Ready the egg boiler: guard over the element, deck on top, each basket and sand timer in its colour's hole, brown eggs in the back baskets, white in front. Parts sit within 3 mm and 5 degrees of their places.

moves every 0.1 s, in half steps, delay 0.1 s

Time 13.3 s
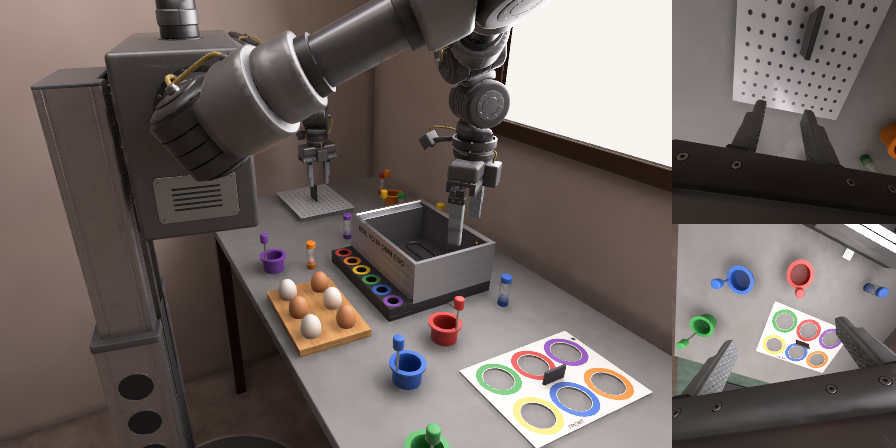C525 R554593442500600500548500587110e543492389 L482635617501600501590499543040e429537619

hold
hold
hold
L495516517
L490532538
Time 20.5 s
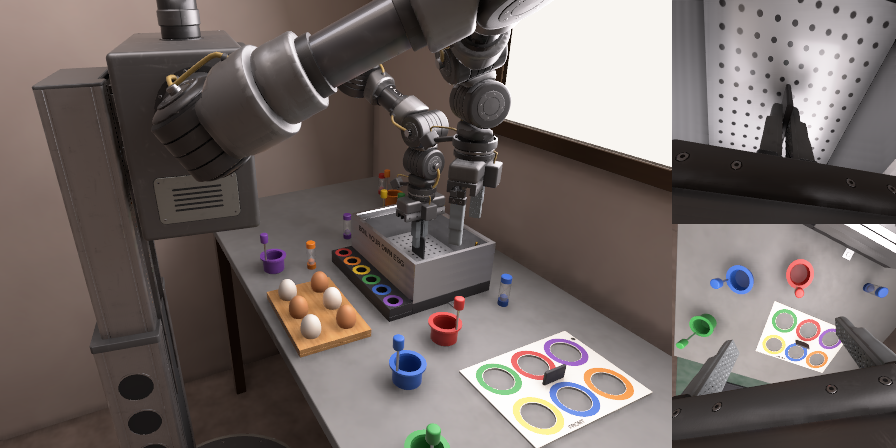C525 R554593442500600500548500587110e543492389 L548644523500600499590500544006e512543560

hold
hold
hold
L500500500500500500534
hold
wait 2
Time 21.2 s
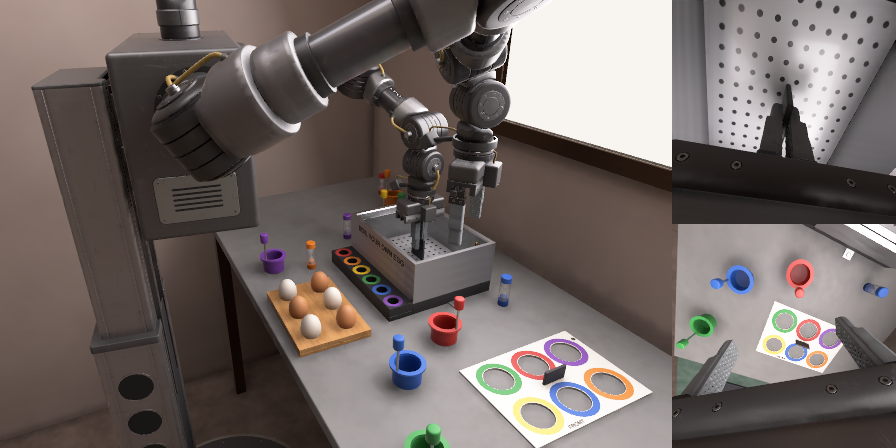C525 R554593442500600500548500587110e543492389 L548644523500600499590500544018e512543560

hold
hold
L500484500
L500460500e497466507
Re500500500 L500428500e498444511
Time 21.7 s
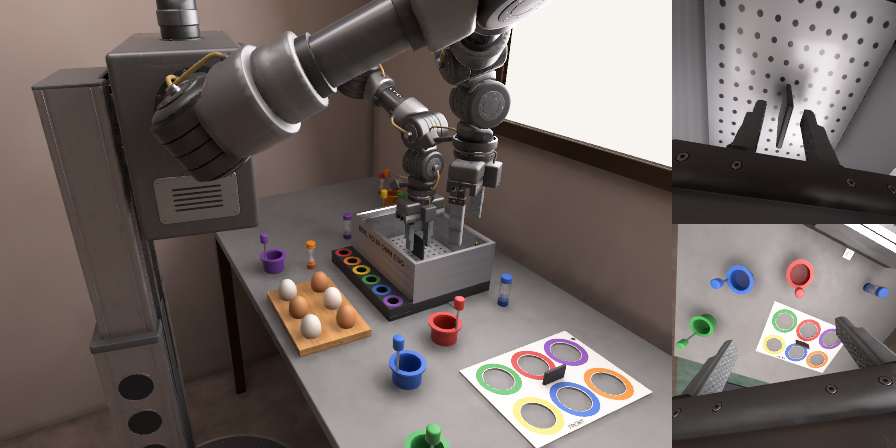C525 R554593442500600500548501587110e543492389 L548643523500600499590500544040e512541561

L500402500e494430515
L500386498e490420516
L500382500e488418512
L500394500e487426508
L500414500
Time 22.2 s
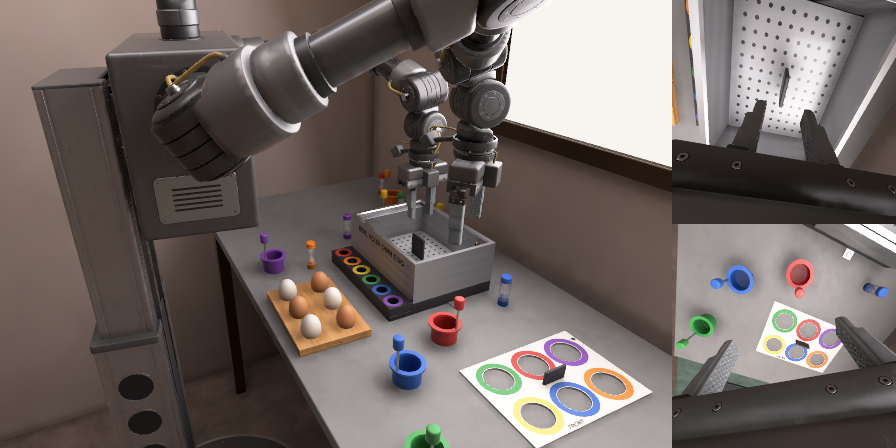C525 R554593442500600500548500587110e543492389 L548617523501600499590500544040e509522564

L500444500
L500474500
hold
hold
hold
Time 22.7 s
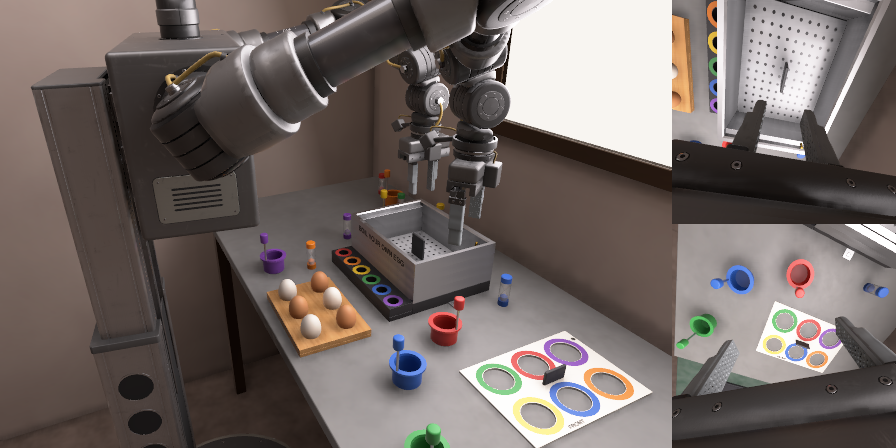C525 R554593442500600500548501587110e543492389 L548607523500600499590500544040e508517564

B500500501
B500500510
B500500527
R499500504 L499500504 B500500546
L497502509 B500500559
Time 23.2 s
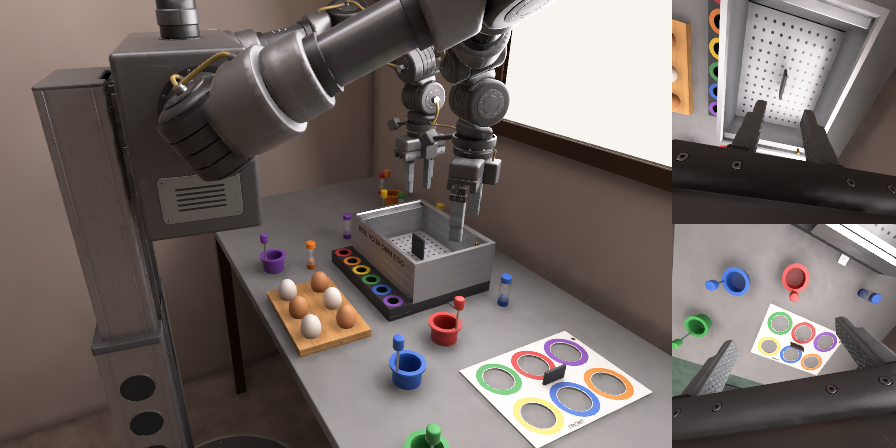C525 R555593453500600500540500591110e548492397 L542607533500600500586500552040e501517569

R497498509 B500500564
B500500560
B500500550
B500500532
R503500493
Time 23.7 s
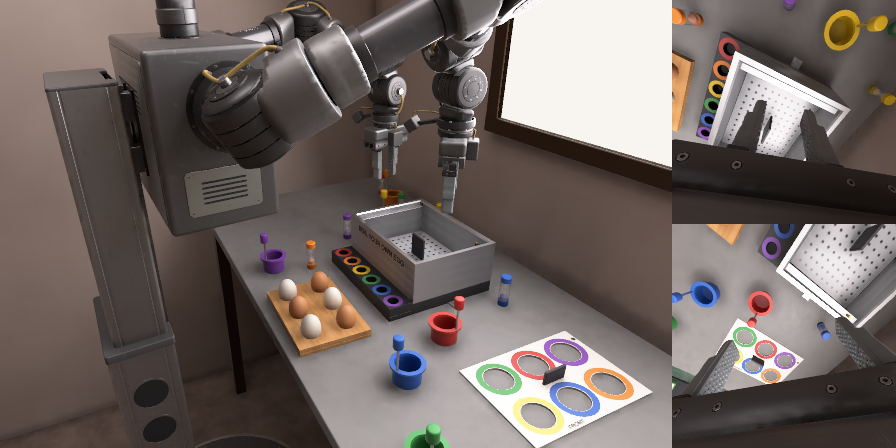C525 R553592477500600499524501597110e557492422 L527607553500600499576500565040e478517582

R503500493 L503498493
hold
hold
hold
hold
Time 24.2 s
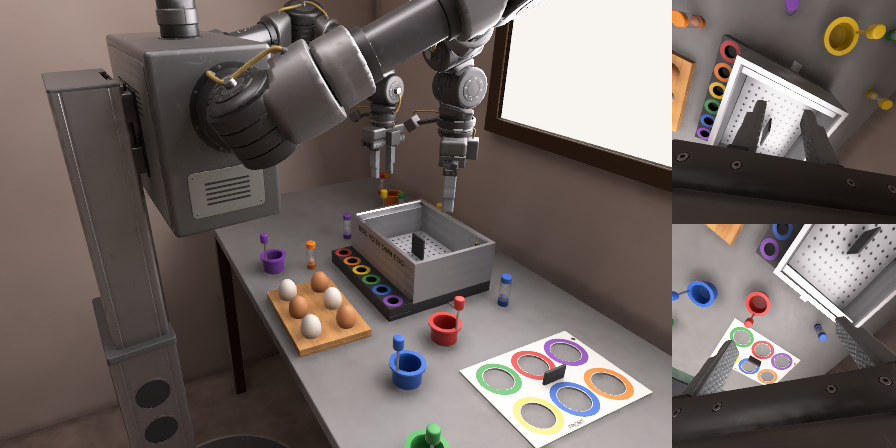C525 R554592476500600500524500597110e557492422 L527607552500600499576500565040e478517582

hold
hold
hold
hold
R500498500e498502498 Le498502500
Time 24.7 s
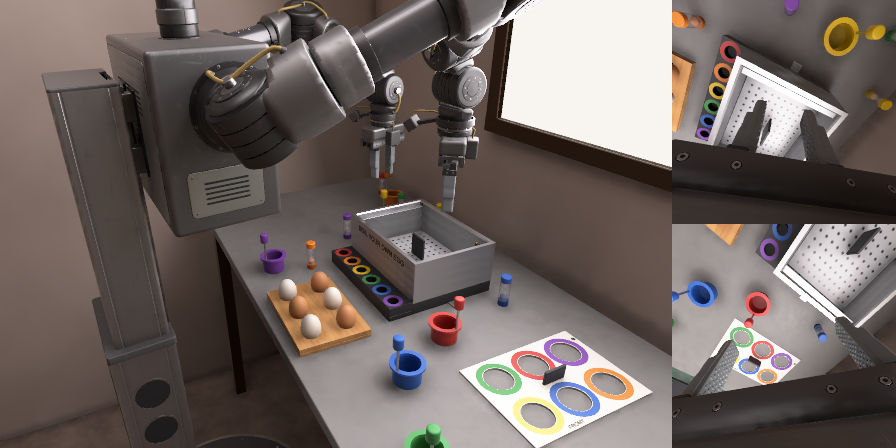C525 R554592476500600500524500597110e557492422 L527607552500600499576500565040e478517582

Re495504495 L498498500e498504500
Re493508493 Le496506499
R500498500e491510493 Le496508499
Re489512492 Le495510497
Re486512490 L500498500e493512497
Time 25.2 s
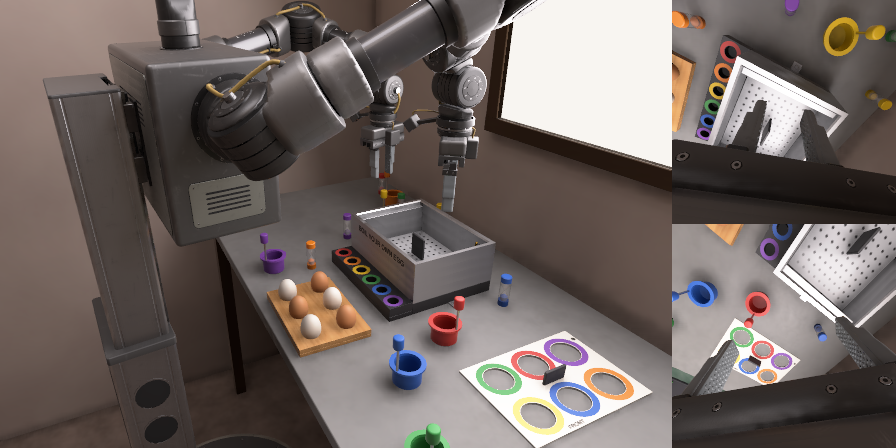C525 R554592476500600500524500597110e555494421 L527607552500600499576500565040e477519582

Re484516490 Le493514497
Re484516490 Le493514497
Re484518490 Le493514495
Re484518490 Le493516495
Re484520490 L500500500e493516495
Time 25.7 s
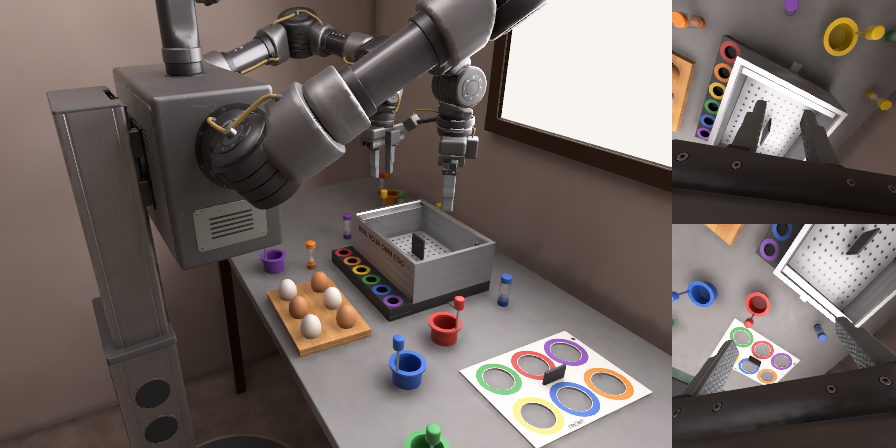C525 R554592476500600500524500597110e551499418 L527607552500600499576500565040e475523581

Re485518492 Le493514493
Re485518494 Le495514493
R498500500e487514496 L500500500e495512495
Re489512496 Le495510495
R500502500
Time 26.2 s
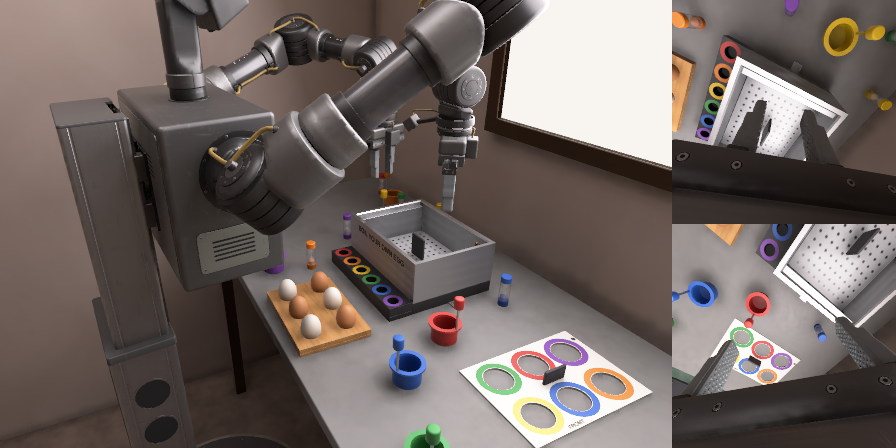C525 R554592476500600500524500597110e548503416 L527607552500600499576500565040e473526580

Re496508499 L500502500e500506498
hold
hold
hold
hold
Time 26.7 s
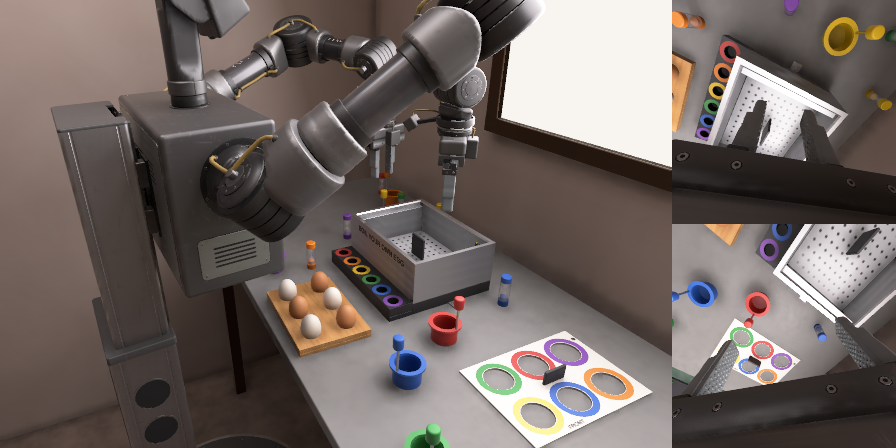C525 R554592476500600500524500597110e547503416 L527607552500600499576500565040e473527579

R510512486500518500460 L480498526500514500500e476482514
R523524470500538500460 L460498555500528500500e450462528
R533534456500556500460 L443494584500542500500e430456542
R539538451500566500460 L432494594500548500500e423470551
R542544449500570500464 L429494601500552500500e418484556
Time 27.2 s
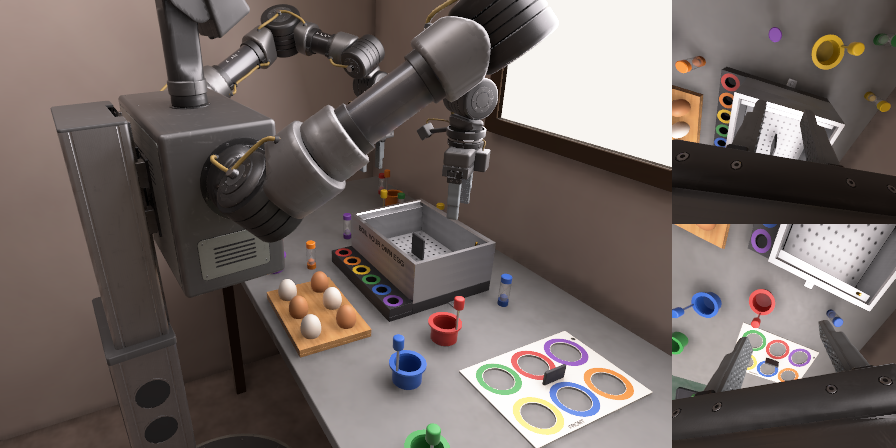C525 R561600467499600500562501579054e551509409 L515606570500600499592500539040e460519587

R544544448500570498500 L429496601502552500500e419492552
R544542448500570498500 L429494601502552502500e420494545
R544542446500570500500 L431494598502550502500e421494539
R542542447500570500500 L440494583500544500500e434496529
R542542447500570500500 L457496560500532500500
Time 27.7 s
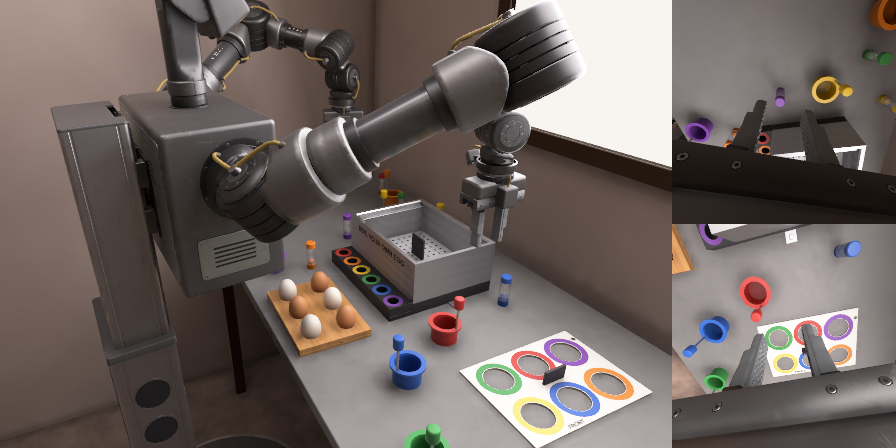C525 R571609455499600500594501534040e556519399 L499605592500600500600500501040e440518598

R544544446500572498500 L475498534500518502500
R544542446500570498500
R544544446500570500500 L500500500502502500500
R544542446500570500500e507534466
R544542446500572498500e505532471
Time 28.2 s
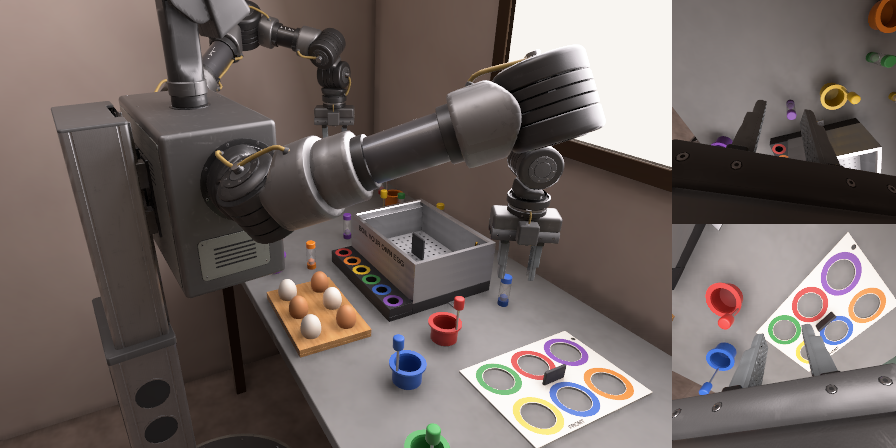C525 R584622440500600500594500465040e559529389 L496604596500600500600500493040e436518600

R542540449500572498500e507544466
R542542447500570500500e508554464
R544544446500568500500 L502500500
R542550449500568500500
R537554455500562498500
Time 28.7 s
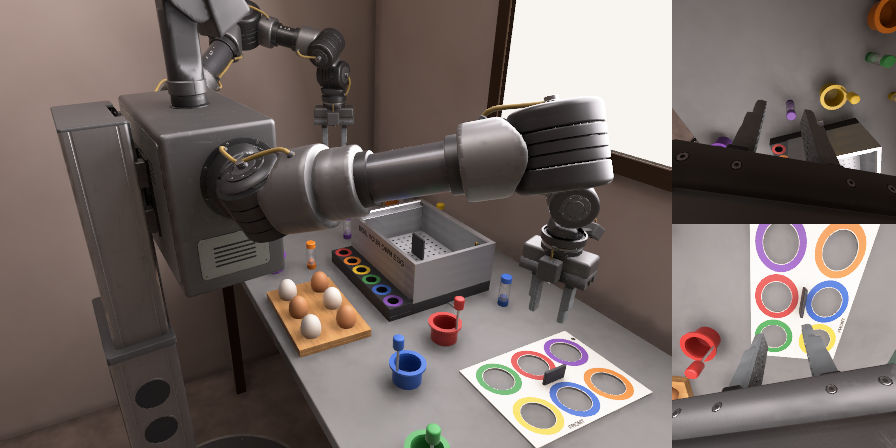C525 R593632428499600500561500421040e561540381 L496604596500600500600500493040e437518600

R525556468500544498500
R514552484500522498500
R503532495500508500500
R502512498
R500500500
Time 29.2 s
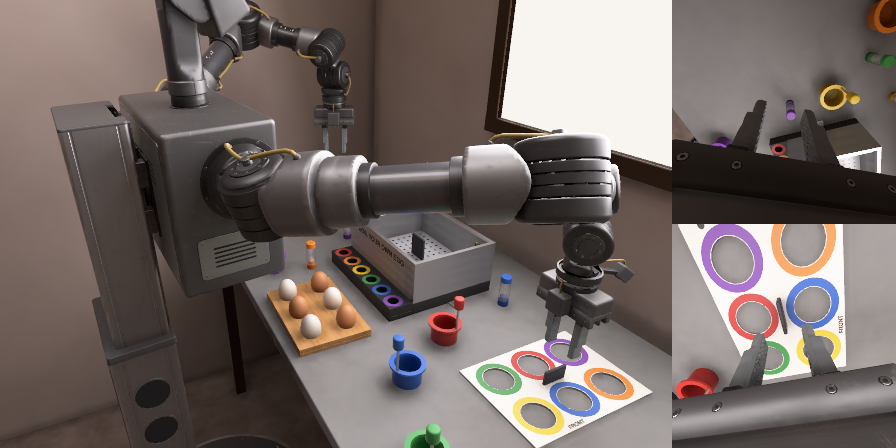C525 R597642423500600500542500409040e562547380 L496605596500600500600500493040e437518600

hold
hold
R500524502e505522503
R499552504e507538503
R498574502500498500500
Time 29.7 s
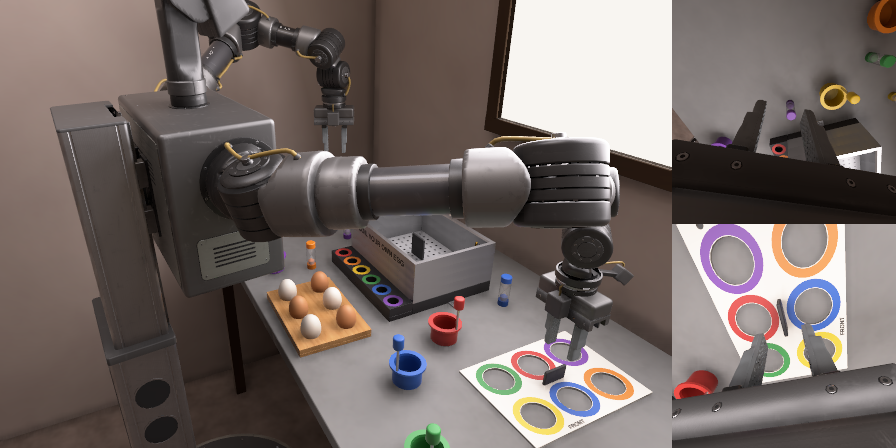C525 R597647423500600500543500410040e563551380 L496605596500600500600500493040e437518600

R500574502
R500562500
R500544500
R500522500
hold
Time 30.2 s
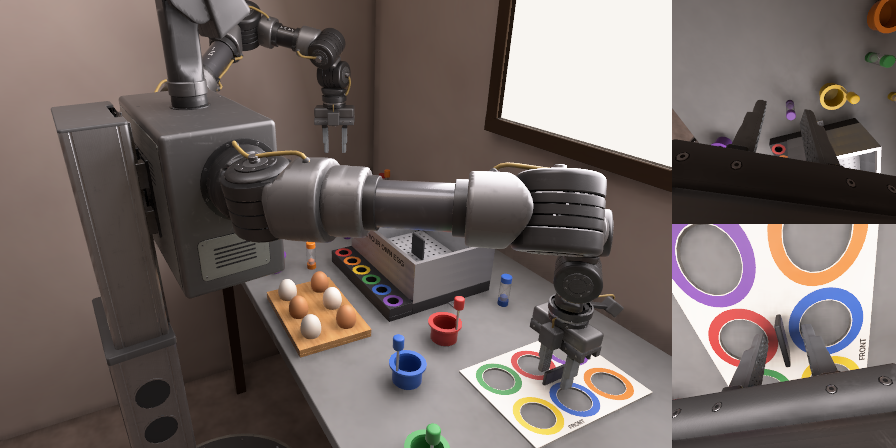C525 R597661424500600500544500410040e564559383 L496604596500600500600500493040e437518600

hold
hold
hold
R500500500500500500460
hold
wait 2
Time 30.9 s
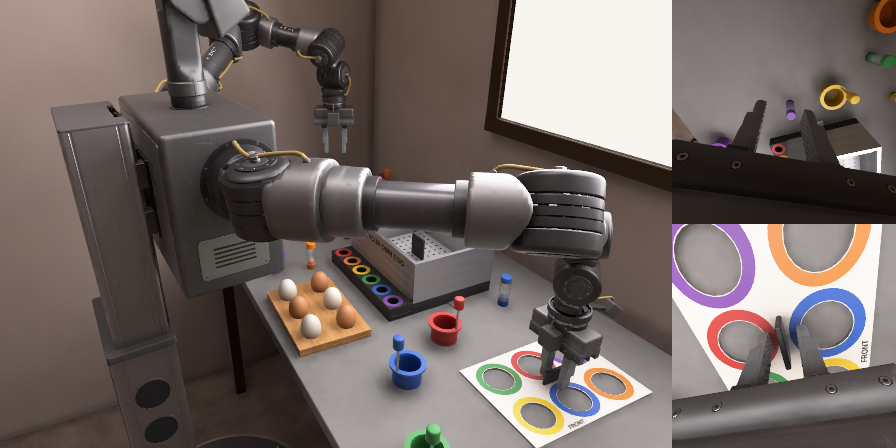C525 R597661424500600500543500410007e564559383 L496605596500600500600500493040e437518600

hold
hold
R500494498
R498472500
R498444502
R495414509500504500500
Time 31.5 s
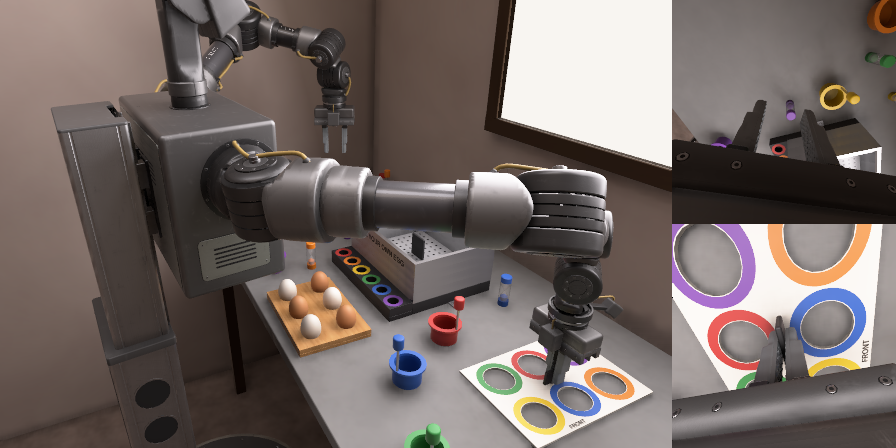C525 R597656424500600500544500410006e564556382 L497605596500600500600500493040e437518600

R492392515500508500500
R488384526500510500500
R481388535498514500500e494440513
R474406551498522500500e496440525
R467428570500532500500e499442543
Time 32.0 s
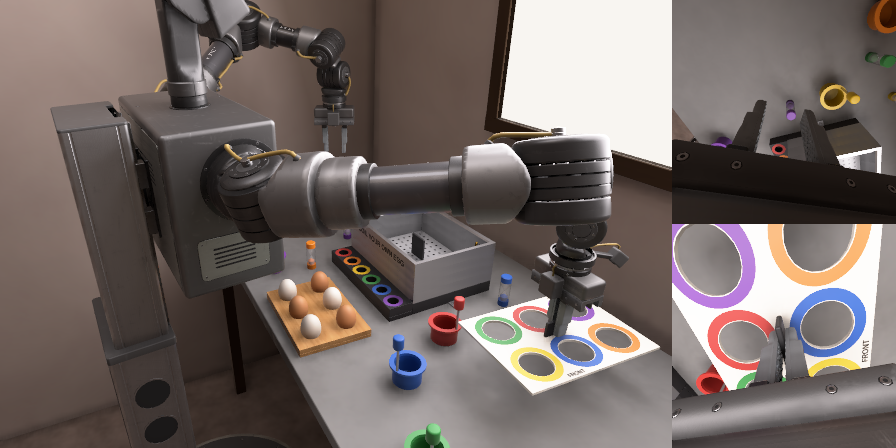C525 R593629431500600500533500405006e562542382 L496604596500600500600500493040e437518600

R458456588500540500500e505460558
R451476599500544500500e510474571
R446488604500546500500e508472584
R446490606500546500500e506476586
R448488606500546500500e504486586
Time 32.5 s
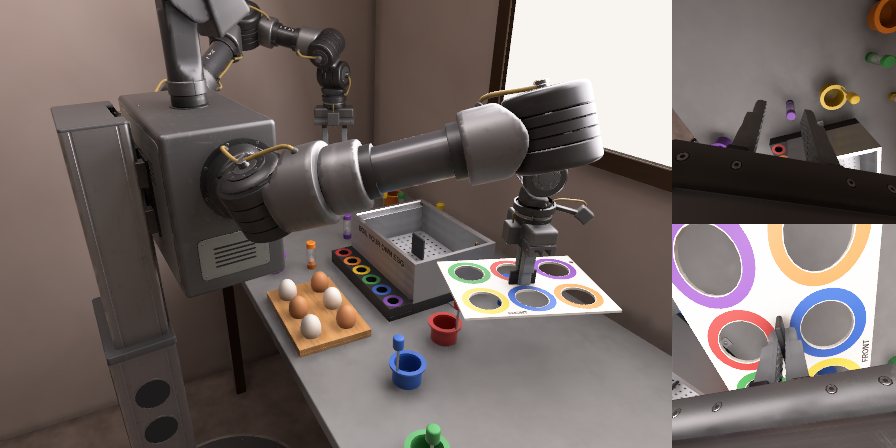C525 R583623453501600499498499400006e563534401 L496605596500600500600500493040e437518600

R446490606502548502500e502496589
R448490604502548500500e495486592
R448490604500546500500e487480597
R448490606500546500500e484486600
R448490604500548500500e481498596
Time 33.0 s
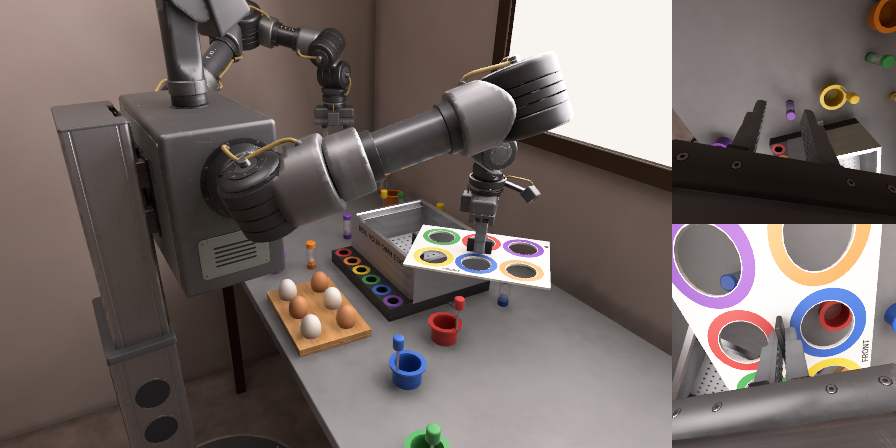C525 R568621482500600499454499411006e561531425 L496605596500600500600500493040e437518600

R446490606502548500500e477500595
R448490604502548500500e465488599
R448488604502546500500e458488600
R448490604500546500500e455500598
R451498597500544500500
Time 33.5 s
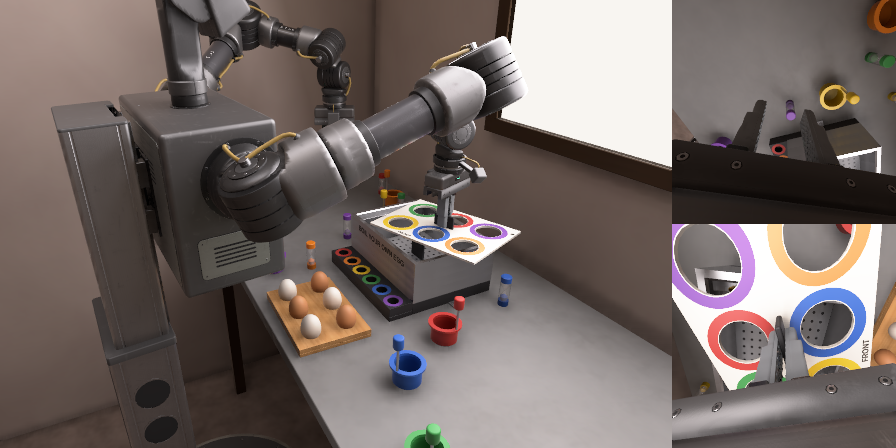C525 R556619507500600500424500435006e552530451 L496605596500600500600500493040e437518600

R457508586500538500500e458514580
R471526557502526500500e468514562
R485538531502514500500e483518535
R495528509
R500512500500502500500
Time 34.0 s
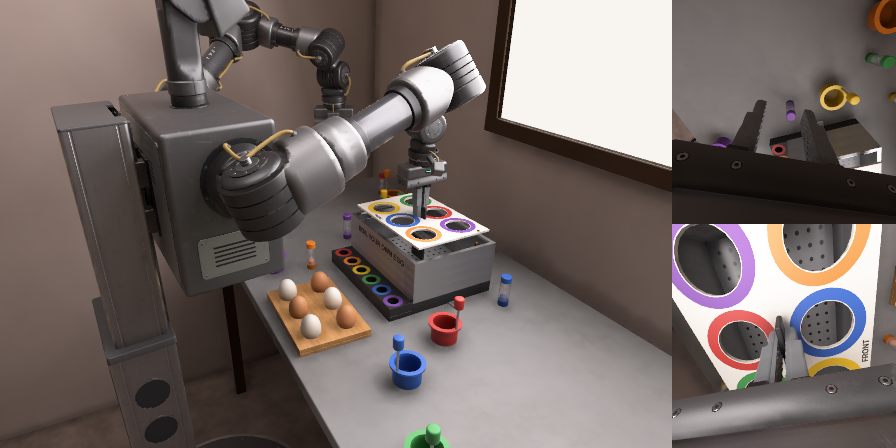C525 R547625523500600500410500456006e546534464 L496605596500600500600500493040e437518600

hold
hold
hold
R500506500
R502516500
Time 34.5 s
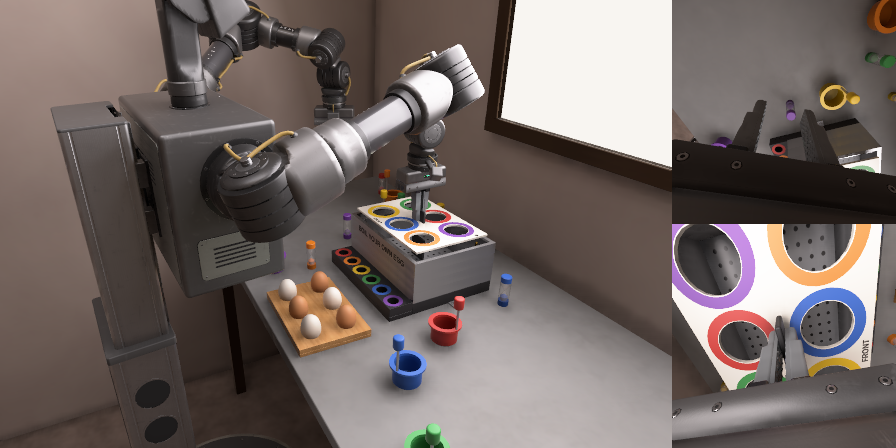C525 R548625523500600499410500456006e546535465 L496605596500600500600500493040e437518600

R502522498
R500520500
R500520500
R498518500
R500510498
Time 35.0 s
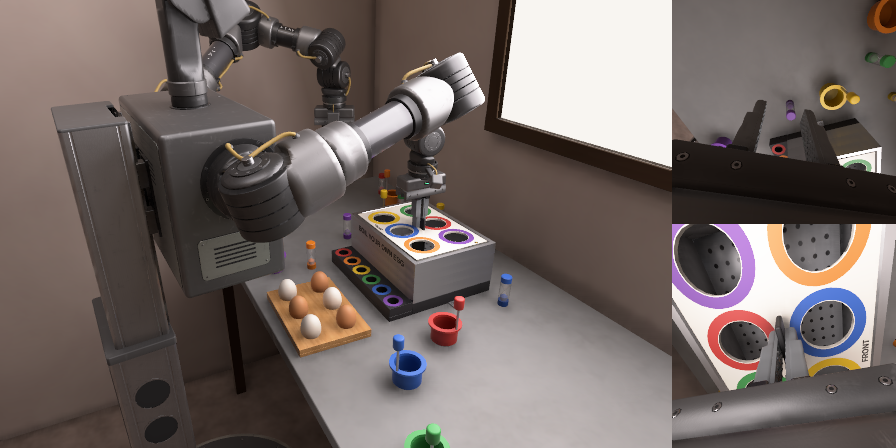C525 R548631523500600499410500456006e547539465 L496605596500600500600500493040e437518600

hold
R500500500500500498500
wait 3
R500502500500500500534
hold
hold
